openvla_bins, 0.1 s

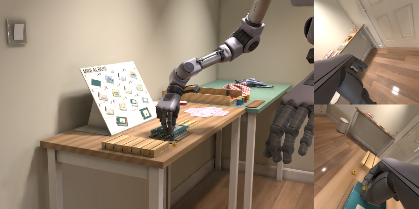R 52 94 1577, -2 99 15, -47 13 -87, 7, tips 15 36 124, 21 59 125, 5 57 125, -12 42 56, -28 39 51. L 239 72 691, -1 98 19, 88 -8 47, 96, tips 15 12 123, 26 -105 124, 5 -106 125, -16 -106 122, -40 -102 103. Base. Camera 439, 1 -98 -19

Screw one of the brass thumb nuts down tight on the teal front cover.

128 128 128 127 159 134 0 128 128 128 128 128 128 128 128 128 128 128 128 128 128 128 128 128 128 128 128 128 255 128 128 128 128 128 128 128 128 128 128 128 128 128 128 128 128 128 128
